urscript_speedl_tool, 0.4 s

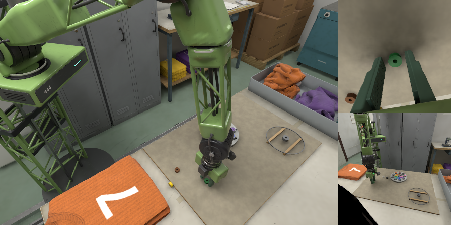R 141 726 388, 0 100 0, 59 0 -81, 33. Base. Camera 741, 0 68 73, 100 1 0

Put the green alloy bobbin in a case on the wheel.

speedl(in_tool([-0.001, 0.001, 0.006, 0.00, 0.00, 0.00]), a=5)
rq_move(175)
set_base([0.000, 0.000, 0.000])
